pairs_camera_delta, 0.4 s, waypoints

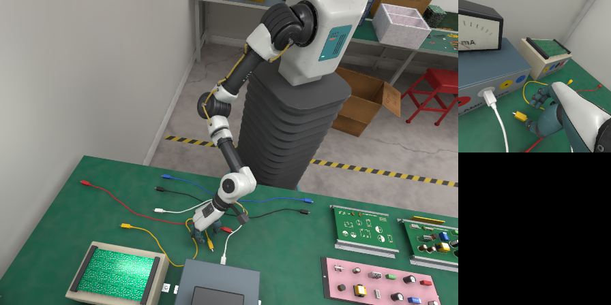R -72 283 809, 1 76 65, -92 25 -29, 28, tips 15 25 124, 23 68 125, 6 68 125, -10 41 66, -21 39 60. Base. Camera 870, 8 -62 -78

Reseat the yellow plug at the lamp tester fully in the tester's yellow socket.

position x=+2 y=+26 z=+23 grip=+1 thumb thumb_x=+0 thumb_y=+0 thumb_z=+0 index index_x=+0 index_y=+0 index_z=+0 middle middle_x=+0 middle_y=+0 middle_z=+0 ring ring_x=+0 ring_y=+0 ring_z=+0 little little_x=+0 little_y=+0 little_z=+0 | base forward=+0 left=+0 turn_left=+0.0
